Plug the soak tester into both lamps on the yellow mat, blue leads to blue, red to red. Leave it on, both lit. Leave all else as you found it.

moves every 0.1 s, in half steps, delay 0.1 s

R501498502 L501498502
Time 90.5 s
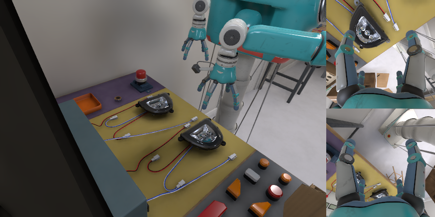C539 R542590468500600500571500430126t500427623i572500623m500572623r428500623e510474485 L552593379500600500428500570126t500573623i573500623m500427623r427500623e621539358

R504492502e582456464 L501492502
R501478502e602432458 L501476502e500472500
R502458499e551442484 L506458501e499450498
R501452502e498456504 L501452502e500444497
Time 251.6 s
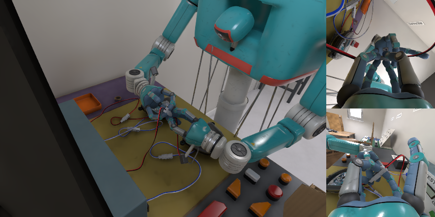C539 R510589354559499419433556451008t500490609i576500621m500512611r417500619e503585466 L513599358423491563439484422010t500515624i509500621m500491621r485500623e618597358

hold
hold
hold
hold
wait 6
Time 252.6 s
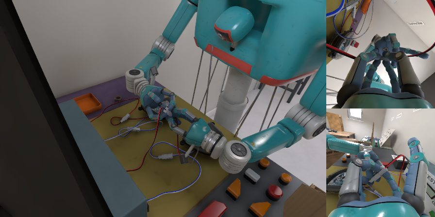C539 R510589354559499419433556451008t500490609i576500621m500512611r417500619e503585466 L513599358423491563439484422010t500515624i509500621m500491621r485500623e618597358

hold
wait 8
R500496500
R501500502
R504502502t500512491r498500499
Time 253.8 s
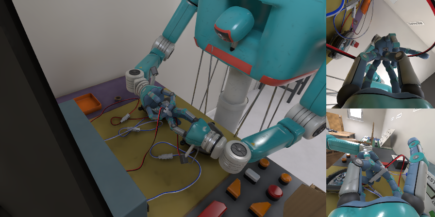C539 R510589354559499419433556451008t500490609i576500621m500512611r417500619e503585466 L513599358423491563439484422010t500515624i509500621m500491621r485500623e619597358

R504502502t500506495i505500498m500485488r496500497 Lt500489495i492500496m500508496r514500493
Rt500495500i511500494m500499496r494500496 Lt500491496i494500497m500506497r512500494
Rt500487503i515500491m500510500r490500492
Rt500487503m500513501r491500493
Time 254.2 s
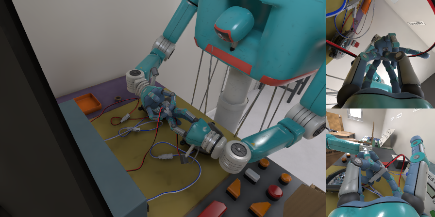C539 R510590354559499419433555451015t500485609i585500617m500513609r411500615e504585466 L513599359423491563439484423011t500515624i509500621m500491621r485500623e619597358

Rt500490502i509500493m500513502r494500494
Rt500497500i507500495m500506501r494500495
Rm500501500r497500497
R498496504i503500498m500499500r497500497
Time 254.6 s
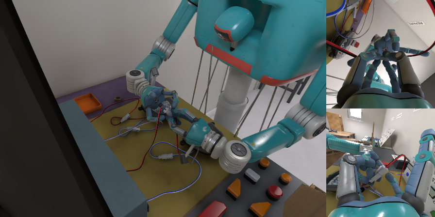C539 R510590354559499419433555451035t500476611i596500609m500524611r405500610e504585466 L513599359423491563439484423011t500515624i509500621m500491621r485500623e619597358

R482492520
R463488537 L500498500497500500500
R450486556 L500500497492500499500
R447486561503500500500 L498504491483502501500
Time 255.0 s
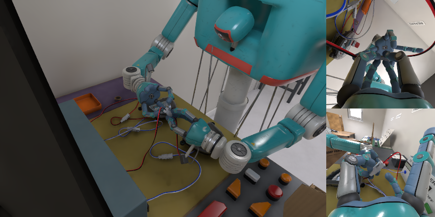C539 R503588362559499419433555451034t500477611i596500609m500523611r404500609e501584472 L513599358423493563439482423011t500515624i509500621m500491621r485500623e619597357

R466492541519498508500 L496512480467502501500
R489494512537496514500 L493520469452502498500
R505496496548498515500 L493524462447502494500e496496451
R508498494553502514500 L493524459444504491500e492494449
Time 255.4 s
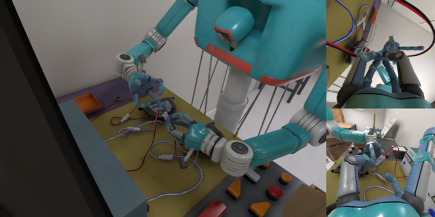C539 R499588366559523423429560463034t500477611i596500609m500523611r404500608e490576477 L512604352424514564437460433011t500515624i509500621m500491621r485500623e618596348

R509496495550508511500 L493522462446508487500e489492442
R512496496546514506500 L491522464449512485500e482490437
R513496497544518503500 L489520465448512483500
R512496498544520500500 L489520468448512480500
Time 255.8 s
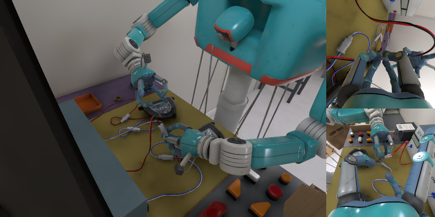C539 R501588366550553432423564492034t500477611i596500609m500523611r404500608e478563475 L510610344432546557427445458011t500515624i509500621m500491621r485500623e615594335

R511494501542524497500 L490520469450514476500
R514494501540524496500 L490520469451514475500
R514496504539524497500 L490522472453512477500
R512496506537526498500 L490524475451512475500e451482468
